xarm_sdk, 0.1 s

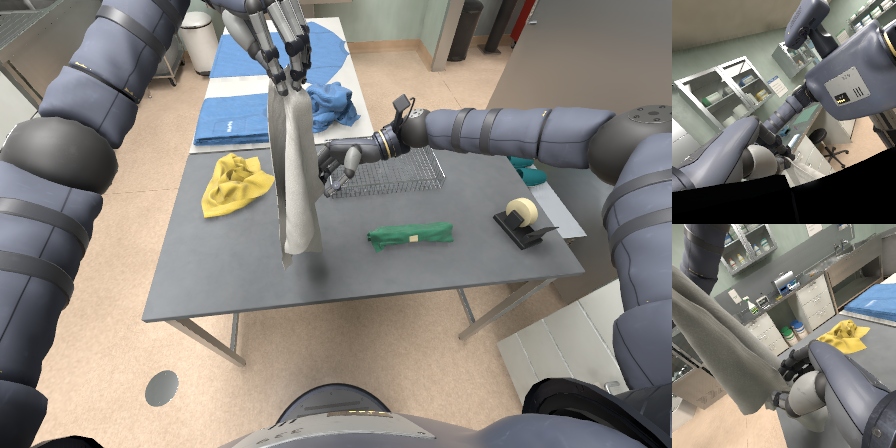R 511 -18 1120, -68 60 -42, 66 75 0, 22, tips 15 28 124, 21 65 125, 4 65 125, -12 66 121, -28 68 109. L 485 22 1341, -43 -37 -83, 63 54 -56, 0, tips 11 -44 124, 22 -49 125, 3 -52 126, -13 -47 122, -27 -49 110. Base. Head -6 54. Camera 123 -7 1531, 58 -6 -81, -10 -99 0
right.set_servo_cartesian([510.5, -17.8, 1119.7, -179.7, -64.9, 138.3])
right.set_gripper_position(195)
right.move_thumb(14.7, 28.2, 124.3)
right.move_index(21.1, 65.1, 124.9)
right.move_middle(4.0, 65.3, 125.4)
right.move_ring(-12.5, 66.3, 121.2)
right.move_little(-27.9, 68.1, 109.1)
left.set_servo_cartesian([485.1, 22.1, 1341.4, -145.8, 0.0, 130.6])
left.set_gripper_position(0)
left.move_thumb(11.1, -44.2, 124.0)
left.move_index(22.2, -48.5, 125.1)
left.move_middle(3.1, -52.4, 126.2)
left.move_ring(-12.6, -46.5, 121.8)
left.move_little(-27.3, -49.0, 109.6)
base.move(0.0, 0.0, 0.0)
head.move(-5.8, 54.3)

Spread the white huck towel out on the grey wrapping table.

right.set_gripper_position(196)
right.move_thumb(14.5, 28.0, 123.9)
right.move_index(21.2, 65.3, 124.9)
right.move_middle(4.1, 65.6, 125.2)
right.move_ring(-12.5, 66.7, 121.3)
right.move_little(-27.9, 68.0, 109.1)
left.set_servo_cartesian([485.0, 22.1, 1341.5, -145.8, 0.0, 130.6])
left.set_gripper_position(3)
left.move_thumb(18.4, -74.7, 108.3)
left.move_index(18.7, -31.6, 116.9)
left.move_middle(4.7, -41.2, 120.4)
left.move_ring(-12.6, -47.2, 121.8)
left.move_little(-27.1, -49.3, 109.6)
base.move(0.1, 0.0, 0.0)
head.move(-6.0, 54.3)
